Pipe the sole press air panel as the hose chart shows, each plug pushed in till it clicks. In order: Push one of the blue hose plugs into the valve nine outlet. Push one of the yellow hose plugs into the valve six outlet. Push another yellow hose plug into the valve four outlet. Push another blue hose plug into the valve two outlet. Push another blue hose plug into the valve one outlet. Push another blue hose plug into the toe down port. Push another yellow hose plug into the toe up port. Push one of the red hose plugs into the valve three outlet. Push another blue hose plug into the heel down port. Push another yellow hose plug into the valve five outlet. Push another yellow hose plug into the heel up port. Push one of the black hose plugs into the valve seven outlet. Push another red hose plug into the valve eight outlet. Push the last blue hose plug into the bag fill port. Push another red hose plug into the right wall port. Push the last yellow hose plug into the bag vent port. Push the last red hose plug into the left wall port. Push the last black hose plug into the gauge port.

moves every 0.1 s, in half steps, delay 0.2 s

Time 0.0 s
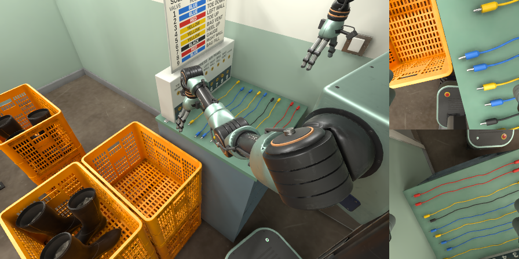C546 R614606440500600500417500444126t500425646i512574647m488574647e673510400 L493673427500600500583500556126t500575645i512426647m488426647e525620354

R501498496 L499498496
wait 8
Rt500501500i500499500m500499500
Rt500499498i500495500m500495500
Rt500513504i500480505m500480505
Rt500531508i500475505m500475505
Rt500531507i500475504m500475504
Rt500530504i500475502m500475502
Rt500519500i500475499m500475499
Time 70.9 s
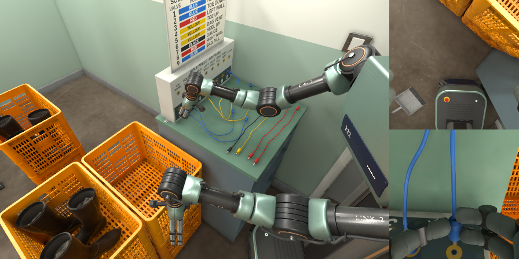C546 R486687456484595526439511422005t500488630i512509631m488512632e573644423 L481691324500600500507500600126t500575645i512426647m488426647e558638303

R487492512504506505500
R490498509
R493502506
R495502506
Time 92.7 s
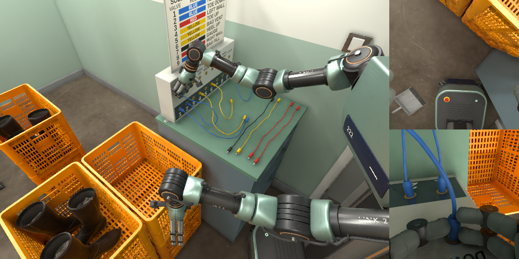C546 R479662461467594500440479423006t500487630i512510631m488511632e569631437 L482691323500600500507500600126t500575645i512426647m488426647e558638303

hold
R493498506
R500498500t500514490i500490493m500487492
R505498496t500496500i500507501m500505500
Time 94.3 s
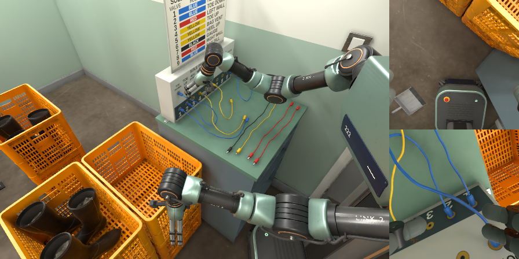C546 R500660456472595517412481457056t500463635i512536636m488536636e585642441 L481691324500600500507500600126t500575645i512426647m488426647e558638303

R603556497501560498500
R602560501502558499500
R603564503502558499500
R602564506502558499500
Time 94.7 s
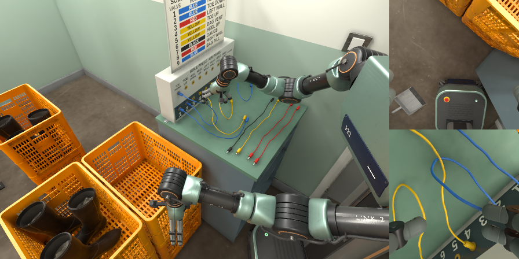C546 R521671456482594528402482497056t500463635i512536636m488536636e602647445 L481691324500600500507500600126t500575645i512426647m488426647e558638303

R602568508500558500500
R595568510501558502500
R586568510501558502500
R556548505501542502500
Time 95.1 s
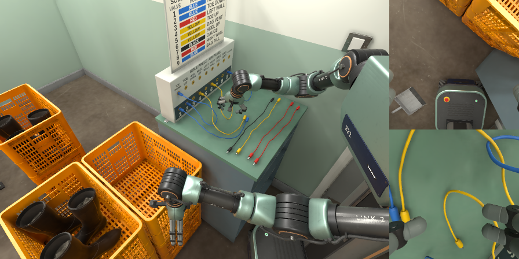C546 R542685458495594534409482536056t500463635i512536636m488536636e620645451 L481691324500600500507500600126t500575645i512426647m488426647e558638303

R529530500500528500500
R508510498
hold
hold
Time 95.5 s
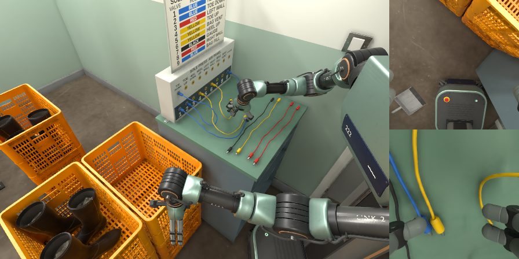C546 R552695459503594534422481560056t500463635i512536636m488536636e629644452 L481691324500600500507500600126t500575645i512426647m488426647e558638303

R502496499500500500500
hold
hold
R501516502
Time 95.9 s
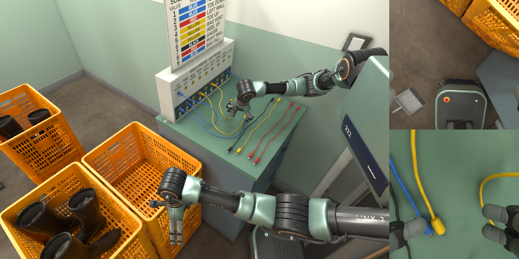C546 R552695459503594534422481560056t500463635i512536636m488536636e628644452 L481691324500600500507500600126t500575645i512426647m488426647e558638303

R500532506
R501536504
R502524501
R500514500
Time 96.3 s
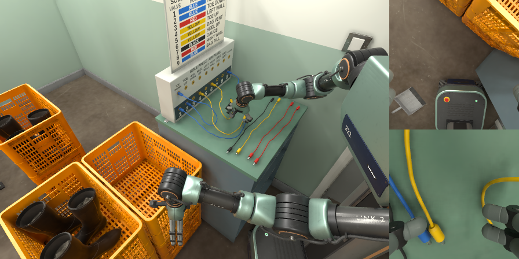C546 R551699460504594534422481560056t500463635i512536636m488536636e628646450 L481691324500600500507500600126t500575645i512426647m488426647e558638303

R496504507
R492498515
R488498522t500499501
R486498525
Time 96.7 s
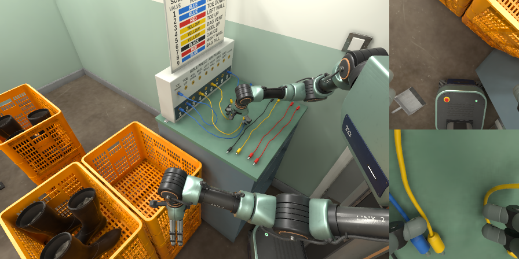C546 R551702461503594534422481560055t500464634i512536636m488536636e628648448 L481691324500600500507500600126t500575645i512426647m488426647e558638303

R487498527
R486498525
R487498520
R495490510
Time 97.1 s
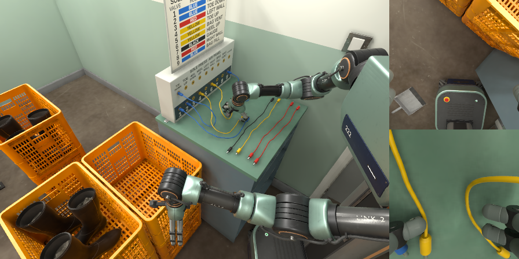C546 R548702467504594534422481560056t500463635i512536636m488536636e626647449 L481691324500600500507500600126t500575645i512426647m488426647e558638303

R504478501
R521466494
R531460491
R525470493
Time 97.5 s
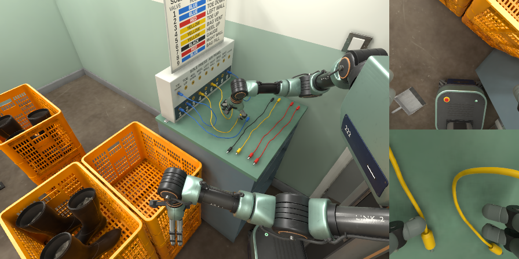C546 R547699469503594534422481560056t500462635i512536636m488536636e624645451 L481691324500600500507500600126t500575645i512426647m488426647e558638303

hold
R503498497500500500500
hold
hold
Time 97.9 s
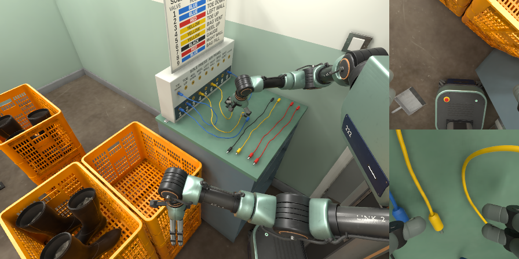C546 R551695468503594534422481560056t500462635i512536636m488536636e628638457 L481691324500600500507500600126t500575645i512426647m488426647e558638303

R504484499499498498500t500503497i500496495m500495495
R508472500499496496500t500513494i500488495m500488495
R520472505495492491500t500512495i500488496m500488496
R533480507491486484500i500490499m500490499
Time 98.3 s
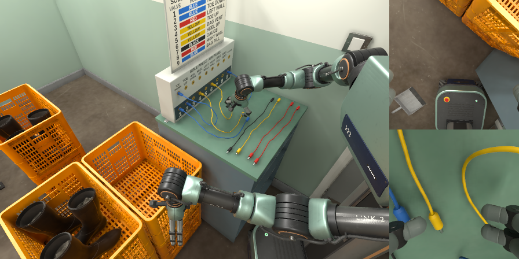C546 R551693468504594534421482559052t500464634i512533633m488533633e628638457 L481691324500600500507500600126t500575645i512426647m488426647e558638303

R536490510487478477500i500494499m500494499
R532500509484474473500t500502500i500494500m500494500
R521516506486480479500t500507500i500495500m500494500
R511524501490486488500t500507498i500497498m500497498
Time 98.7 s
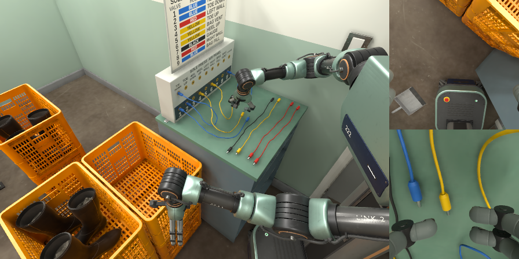C546 R557691469512595529413496550030t500475629i512522631m488522631e628628464 L481691324500600500507500600126t500575645i512426647m488426647e558638303

R503518497t500502500i500497500m500498500
R503506497t500502500m500499500
Rt500503499i500495499m500495499
R504498499t500502500i500499500m500499500
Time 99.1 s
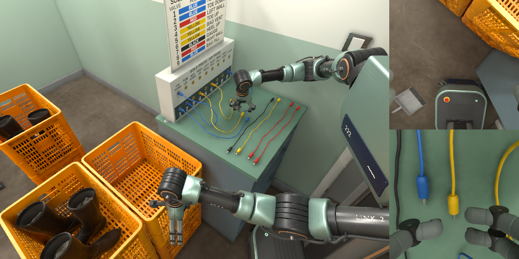C546 R558695470517596524409505542020t500480629i512518630m488518630e628631462 L481691324500600500507500600126t500575645i512426647m488426647e558638303

R502500499t500503499i500497499m500497499
R502516499t500500501i500502501m500502501
R504530499
R503536497t500499501
